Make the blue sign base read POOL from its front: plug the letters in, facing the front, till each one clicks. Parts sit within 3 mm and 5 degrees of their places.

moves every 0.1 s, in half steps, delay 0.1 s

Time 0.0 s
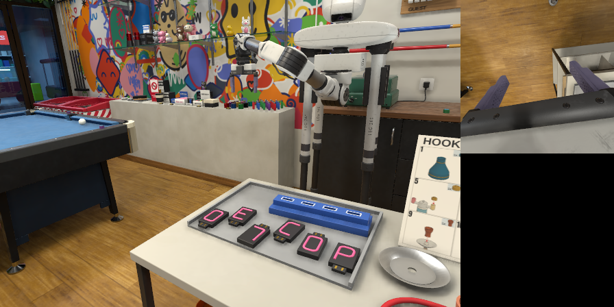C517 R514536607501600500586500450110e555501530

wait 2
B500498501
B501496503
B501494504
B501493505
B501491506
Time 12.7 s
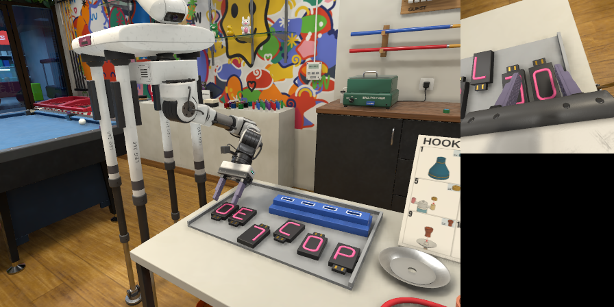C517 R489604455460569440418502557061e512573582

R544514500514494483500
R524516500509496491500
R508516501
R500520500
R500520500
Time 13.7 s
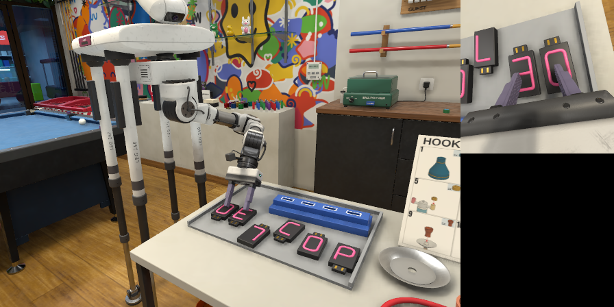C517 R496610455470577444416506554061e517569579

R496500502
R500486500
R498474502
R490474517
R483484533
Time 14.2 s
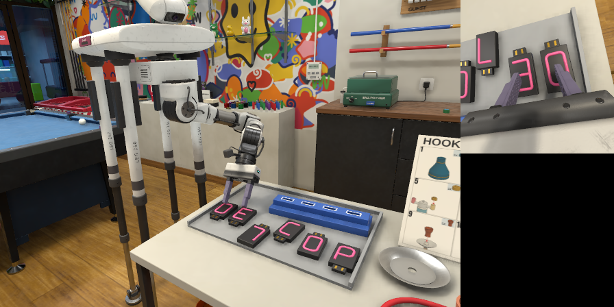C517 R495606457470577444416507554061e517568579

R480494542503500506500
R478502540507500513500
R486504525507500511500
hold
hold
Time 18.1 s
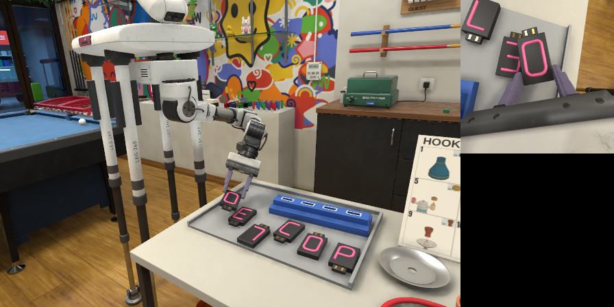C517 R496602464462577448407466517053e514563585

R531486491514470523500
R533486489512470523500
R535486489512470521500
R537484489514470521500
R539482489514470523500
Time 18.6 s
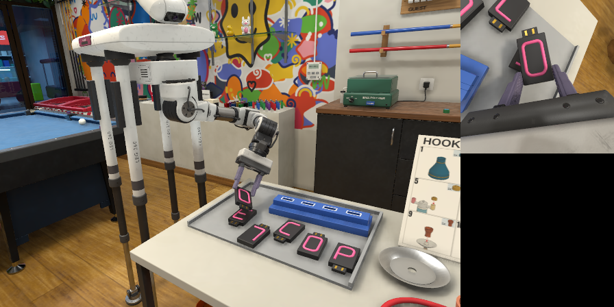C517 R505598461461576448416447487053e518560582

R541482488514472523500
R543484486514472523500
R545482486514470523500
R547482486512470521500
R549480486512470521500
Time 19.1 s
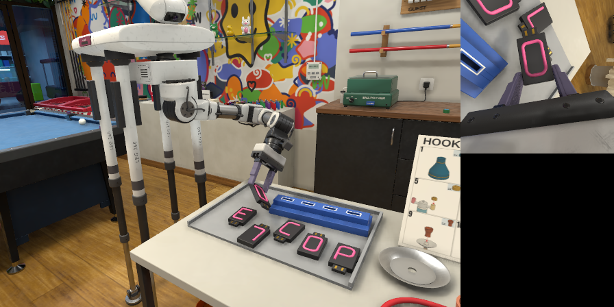C517 R516594458459574448434436461053e522556578

R549480486514470523500
R549480486514470523500
R550482484514470523500
R550482484514472521500
R550480484514472521500
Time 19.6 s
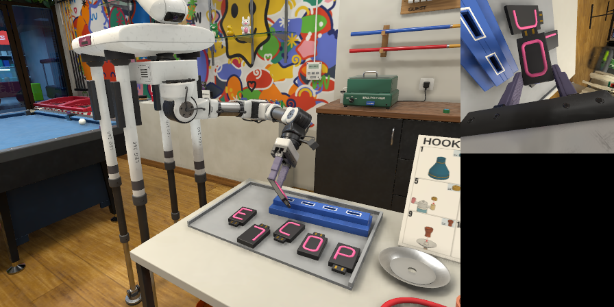C517 R530589453457573446465432436053e527550571

R549480486512470523500
R549482486512470523500
R547484486514470523500
R548484484514470521500
R547484486514470521500
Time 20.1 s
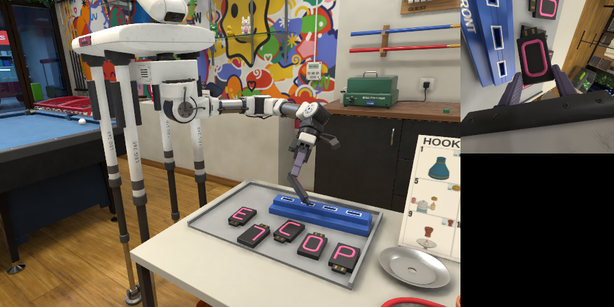C517 R542584450457571444495436423053e530545566

R545486488514470523500
R543486488514472523500
R541488488514472523500
R539488487514470521500
R537490489512470521500
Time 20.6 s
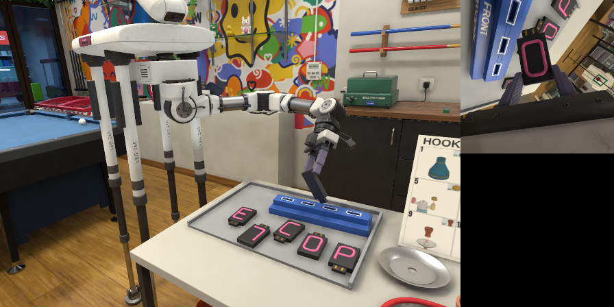C517 R555581446458570442532452419053e534539558

R533490489512470523500
R531492491514470523500
R531494491514470521500
R527496492514472521500
R523498494514472523500
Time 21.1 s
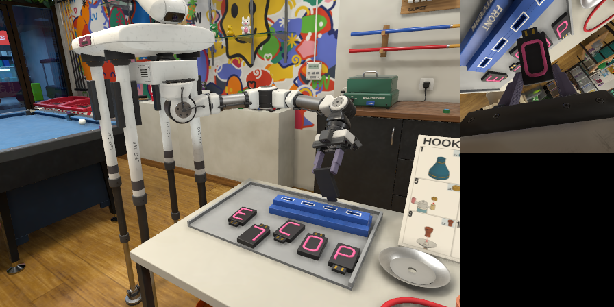C517 R563579443459569440562472426053e535535553

R519500494514470523500
R515502493514470523500
R512504497512472521500
R508504499510476519500
R504502498509482513500
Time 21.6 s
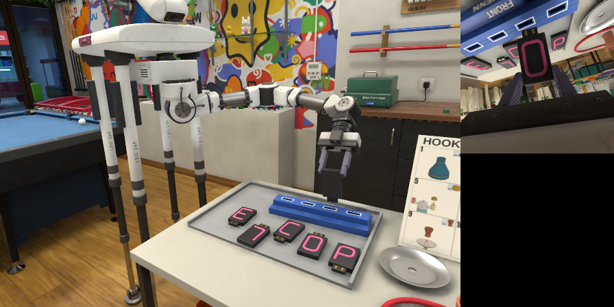C517 R567579442461568438582495443053e536532551

R502502498505490509500
R500502500502496504500
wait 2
R500500500500500500500
hold
R500506500493500505500
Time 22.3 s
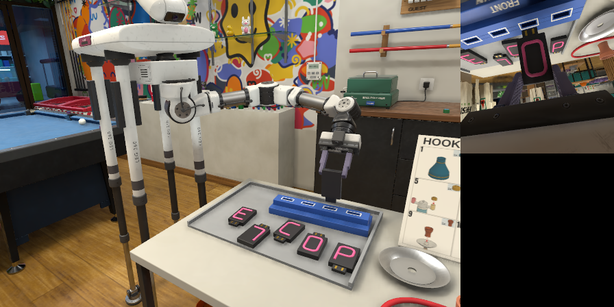C517 R567580442461568438585500447053e536531551

R500514500489500507500
R502520500491500505500
R502522500496500504500
R500522500
R500524500
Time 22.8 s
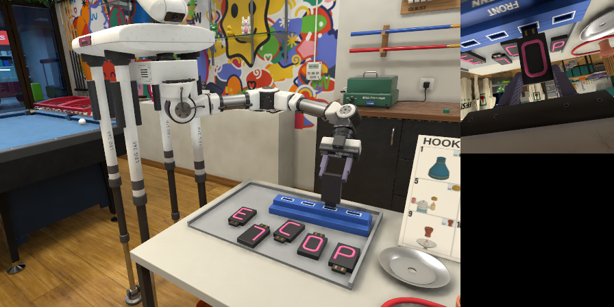C517 R567583442459563434585501447053e536537551

R500524500
R500522500
R500520500
R500520500
R500522500
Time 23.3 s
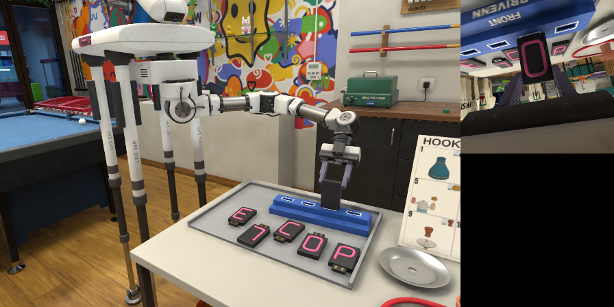C517 R567588442458562434585500447053e536540551

hold
hold
R500524498
R500528498
hold
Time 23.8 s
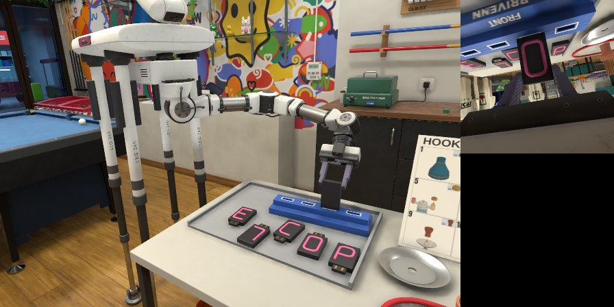C517 R567588442458562433585500447053e536541551

hold
R498512498
R498496498
R498494500
hold
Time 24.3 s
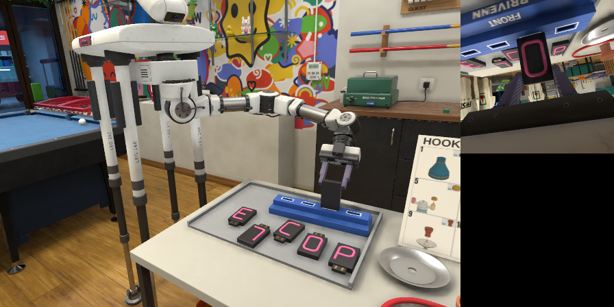C517 R567588442458562434585500447053e536540552

R500494500
hold
hold
R500496500
R500500500500500500513
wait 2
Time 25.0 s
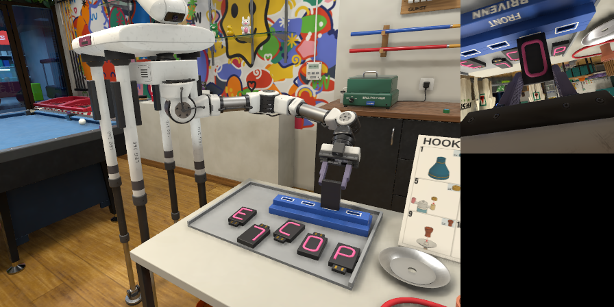C517 R567588442459563434585500447053e536540551

hold
hold
hold
hold
hold
R503494506
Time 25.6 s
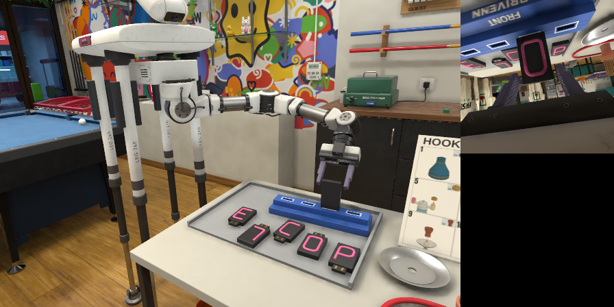C517 R567588442459563434585500447066e536540551

R507484511
R510468519
R514458523502500498500
R512456521509500495500
R507460511517500491500
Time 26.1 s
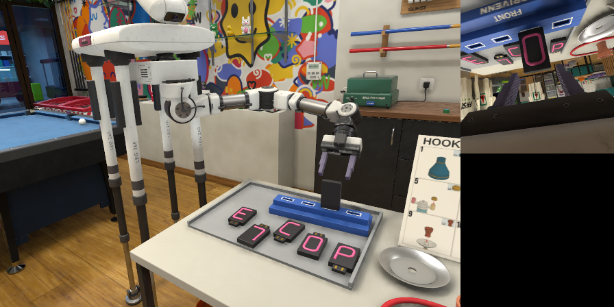C517 R570581446459564435585500447066e535536553

R498468496523500486500
R489478483530500481500
R481488470534500479500e498428454
R475496460536500479500e497434440
R470504451534500479500
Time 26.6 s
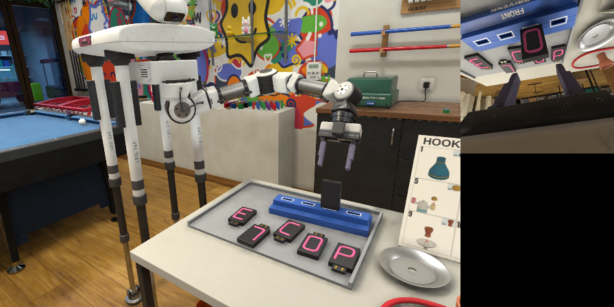C517 R567575442471583453585500447066e535519547

R467508445534500479500
R463514438534500479500e498468409
R462520436534498479500e500492406
R462528434534498481500e493494395
R460532432534500479500e482490382
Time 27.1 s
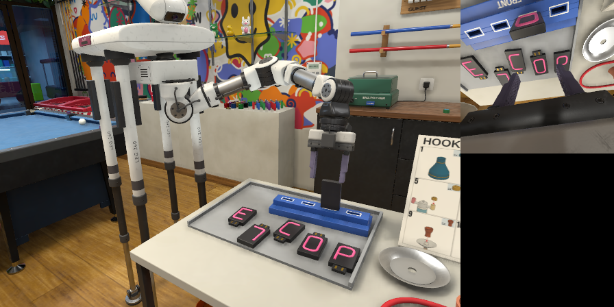C517 R557580426490598485585501448066e533508519

R458536432534500479500
R460540436534500479500
R465542441534500479500
R467546447534500479500
R470552453534498479500
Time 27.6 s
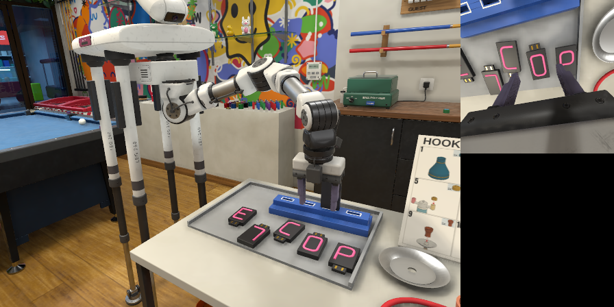C517 R548589411508599513585500448066e526510493

R477554462534500479500
R482554472534500479500
R487550483532500481500
R493538491523500486500
R498526498515500491500
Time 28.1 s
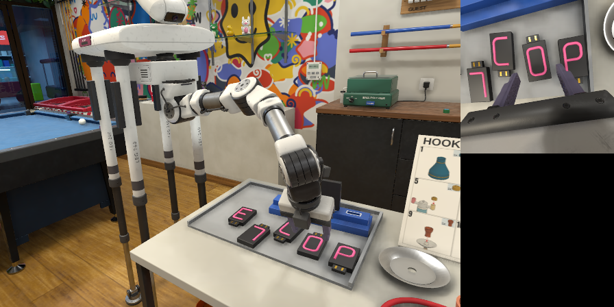C517 R542603403525587542586500448066e512524465

R502512500507500495500
hold
R500500500
hold
R500502500
R500512502500502502500
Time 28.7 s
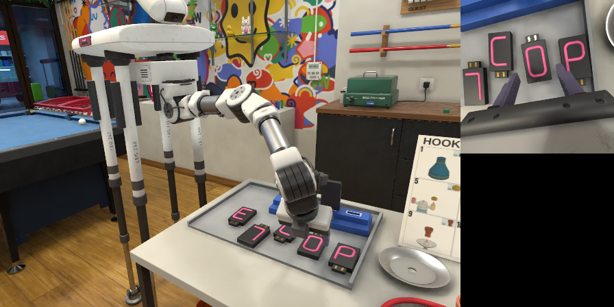C517 R542605403528585546586500448066e508528461

R500522502
R500534502500502500500
R500540502500502500500
R498534502
R500522502
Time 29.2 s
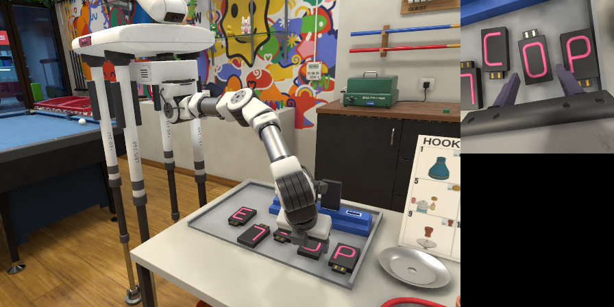C517 R542613403528585545585501447066e509533460

R500508500
hold
R500500500500500500476
hold
hold
hold
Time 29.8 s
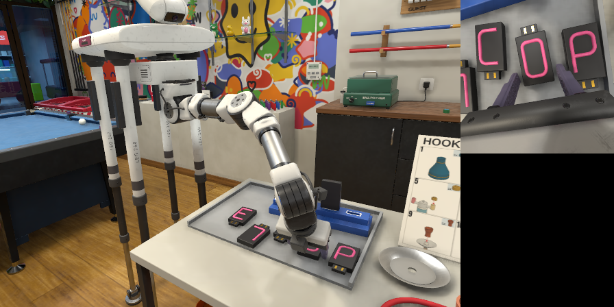C517 R542614404528585545585501447066e509533460

hold
hold
R500498500
R500486500
R500472500
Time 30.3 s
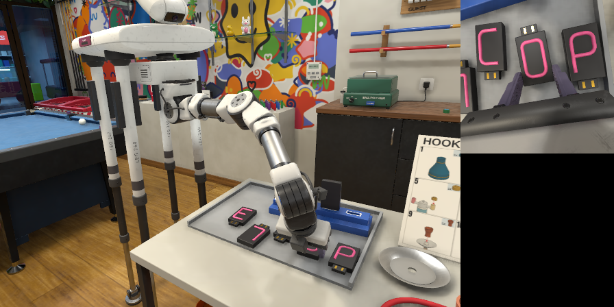C517 R542614404528585545585501447053e509533460

R500460500
R500456500
R500472500
R500490500
R498500500
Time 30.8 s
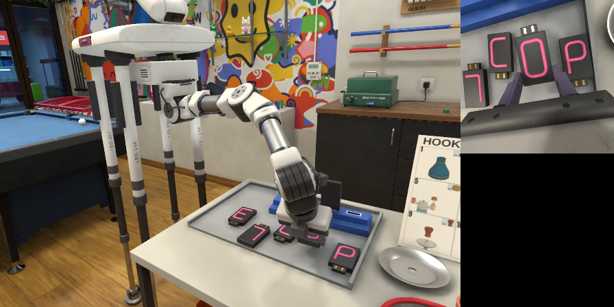C517 R542606404528585545585501447053e509528462

hold
hold
hold
R500500500496500504500
R500500500489500507500
R500496504479500512500e540476546
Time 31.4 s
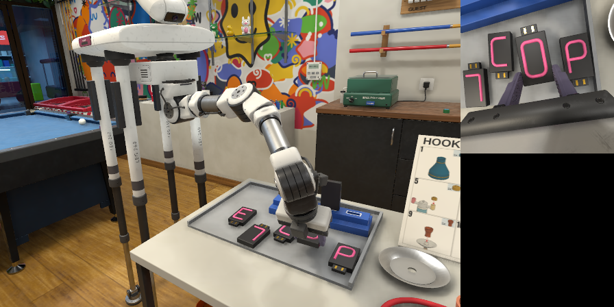C517 R542606403527586544585501447053e510527462

R499490508472500516500
R501484514468500519500
R498480522466500521500
R499472530466500521500
R501466536466500521500
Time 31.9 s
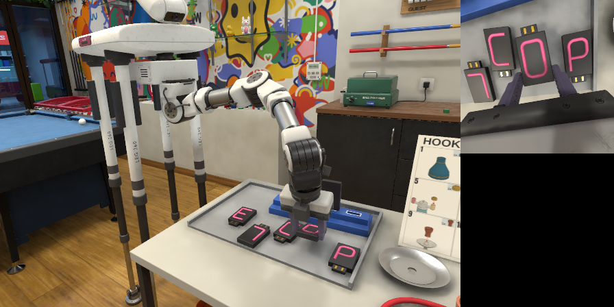C517 R542603406513597522585500447053e522519479

R502464542466500523500
R504462549466500523500
R507460553466500521500
R509460557466500521500
R511462561466500523500
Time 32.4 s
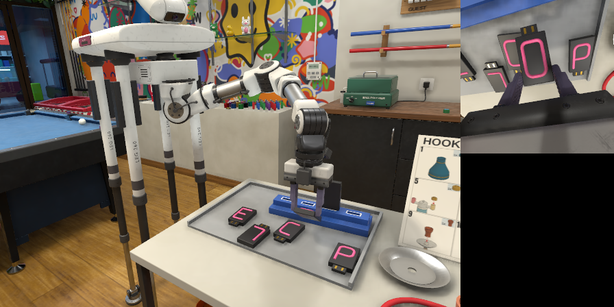C517 R542593418494599491585500447053e533512510

R512464563466500523500
R514466564466500521500e505546625
R516470566466500521500e497556622
R520476566466500523500
R522482564466500523500
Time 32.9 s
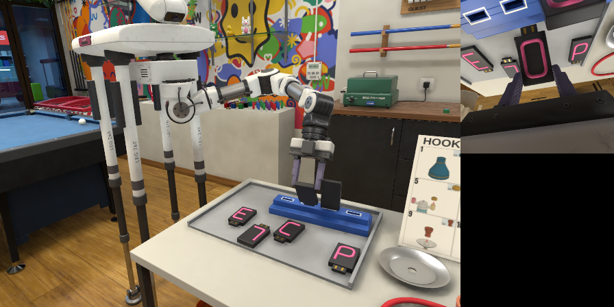C517 R546584434475589461585500447053e535520544

R525490562466500521500
R525498556470500517500
R520502542477500514500
R514502525485500511500
R507502513
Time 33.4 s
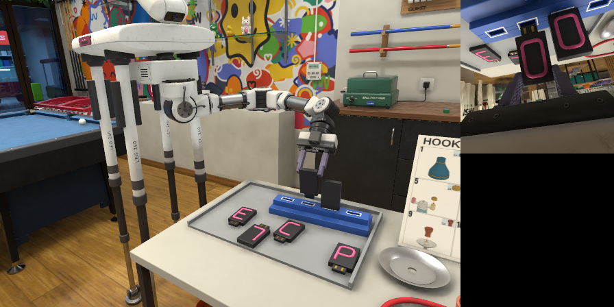C517 R552581449461569438585500447053e531539565

hold
R500500500500500500500
hold
R500500500498500500500
R498502498491500505500
R498504498483500511500
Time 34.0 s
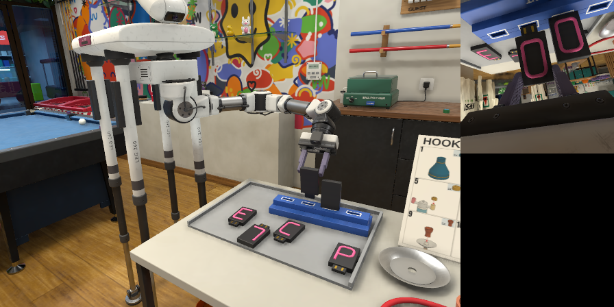C517 R553581451460566436585500447053e530541566

R500506498481500512500
R500508498483500511500
R498508500
R500510500
R500512500
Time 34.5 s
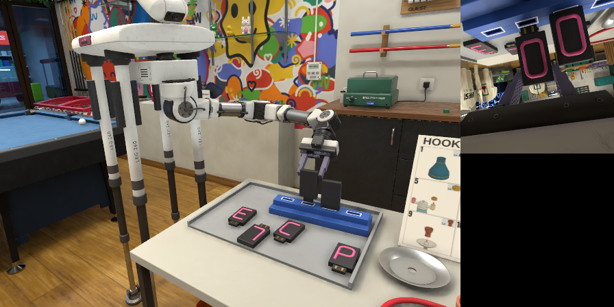C517 R553583450455553428585501447053e529552568

R500516500
R500520500
R500524500
R500526498
R500524500
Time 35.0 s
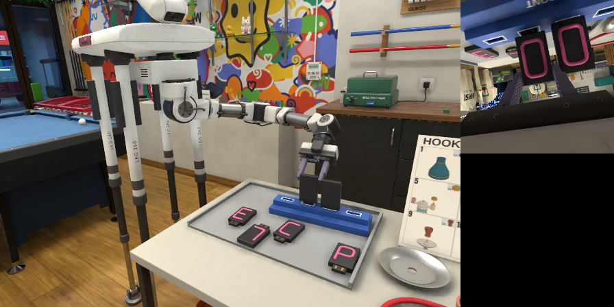C517 R553588450455553428585501447053e528554567

R500524500
R500530498
hold
hold
R500512496
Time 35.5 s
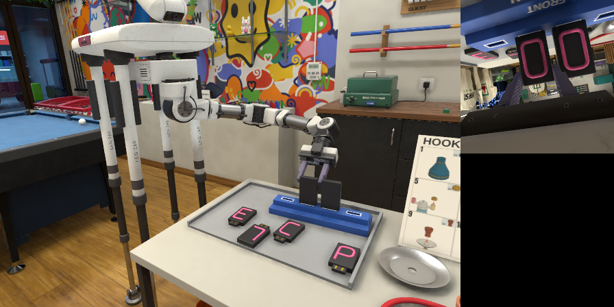C517 R553588451455551427585500447053e528555567

R500498496
R498494498
hold
R500494498
hold
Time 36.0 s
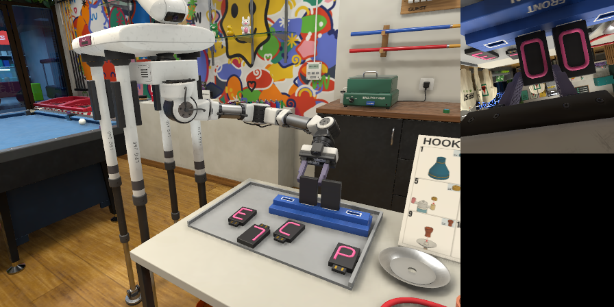C517 R553588450455553428585501447053e528554567

R500494500500500500500
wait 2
R500498500
R500500500500500500510
R500502500500500500503
hold
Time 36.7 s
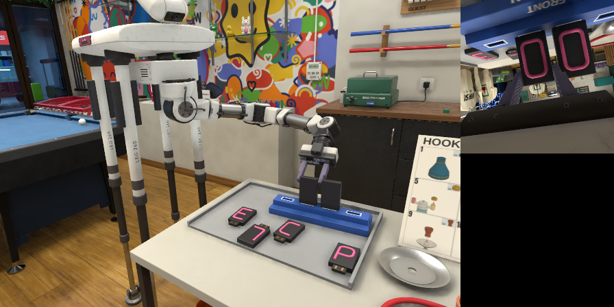C517 R553588450455553428585501447053e528554567

hold
hold
hold
hold
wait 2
R504494504
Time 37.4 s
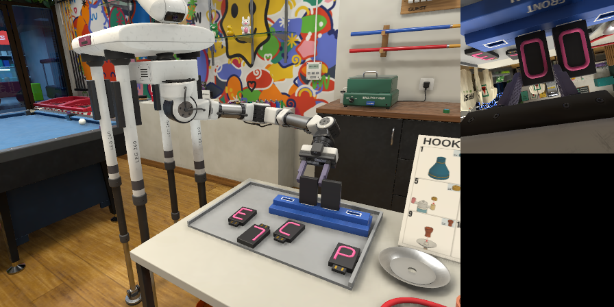C517 R553589450455553428585501447056e528554567

R507484511
R512472519
R514462525498502500500
R512460525496506496500
R508464521495512490500
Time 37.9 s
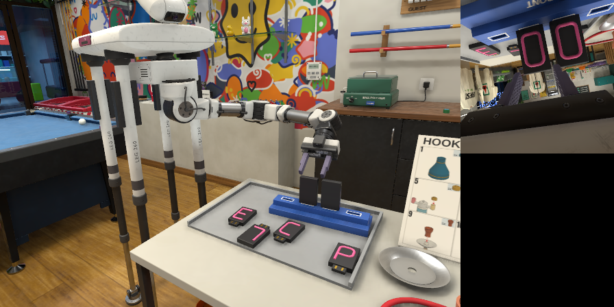C517 R556582454454553428584500446056e528551569

R501472512491520485500
R496480504490526481500
R492484497488530479500
R491484493486532477500
R493486491486530477500
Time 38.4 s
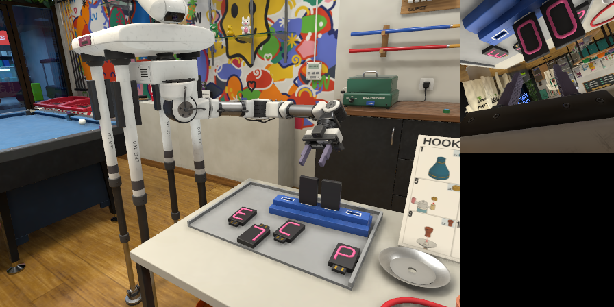C517 R555575456448554434570481431056e529550567

R493488487488530477500
R495488484488530477500
R496490480486530477500
R496492478486530479500
R498492478488530479503
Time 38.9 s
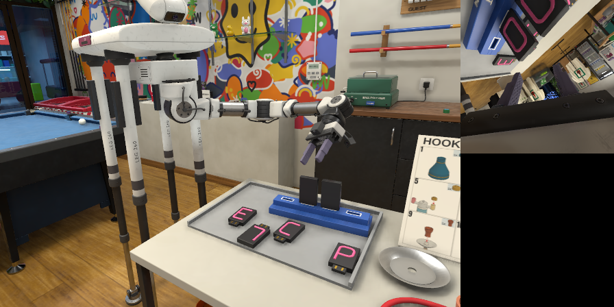C517 R554572452443558442542459419056e533549559

R498492474488530477500
R501494472486530477500
R501496470486530477500
R501496468488528477500
R503498464488528477500
